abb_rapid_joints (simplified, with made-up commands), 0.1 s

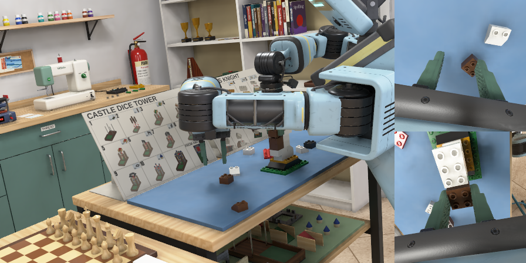R joints 139 7 -96 98 -73 85 0, 426 44 961, 1 -1 -100, -100 2 -1, 31. L joints 128 38 -97 94 95 -87 5, 551 197 897, 0 0 -100, -78 -63 0, 48. Torso joints 356. Base. Camera -439 1209 1328, 70 -68 -23, -71 -69 -12
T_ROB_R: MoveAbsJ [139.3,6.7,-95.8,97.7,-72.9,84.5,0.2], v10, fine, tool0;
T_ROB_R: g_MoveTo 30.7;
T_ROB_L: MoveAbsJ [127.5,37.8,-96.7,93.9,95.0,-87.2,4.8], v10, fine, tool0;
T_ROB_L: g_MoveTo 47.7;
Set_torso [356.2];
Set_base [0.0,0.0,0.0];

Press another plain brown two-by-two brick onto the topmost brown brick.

T_ROB_R: MoveAbsJ [140.0,7.1,-96.8,97.9,-72.3,83.8,-0.4], v40, fine, tool0;
T_ROB_R: g_MoveTo 0.0;
T_ROB_L: MoveAbsJ [127.6,37.8,-96.6,93.9,95.1,-87.3,4.8], v10, fine, tool0;
Set_base [-0.1,0.1,0.0];
